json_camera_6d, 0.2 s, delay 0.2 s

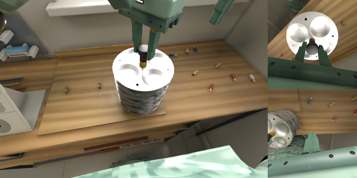R 202 -174 266, -1 55 83, 94 -28 19, 0. L 25 -96 271, 0 55 84, -74 -56 37, 32. Base. Camera 439, 0 -55 -84
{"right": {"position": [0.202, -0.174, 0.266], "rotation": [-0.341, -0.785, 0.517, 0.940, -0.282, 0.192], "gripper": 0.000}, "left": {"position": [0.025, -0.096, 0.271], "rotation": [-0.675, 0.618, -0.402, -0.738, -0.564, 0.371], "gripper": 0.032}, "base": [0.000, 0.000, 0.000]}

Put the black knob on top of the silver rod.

{"right": {"position": [0.202, -0.174, 0.266], "rotation": [-0.341, -0.785, 0.517, 0.940, -0.282, 0.193], "gripper": 0.000}, "left": {"position": [0.026, -0.097, 0.272], "rotation": [-0.998, -0.051, 0.025, 0.057, -0.840, 0.539], "gripper": 0.021}, "base": [0.000, 0.000, 0.000]}
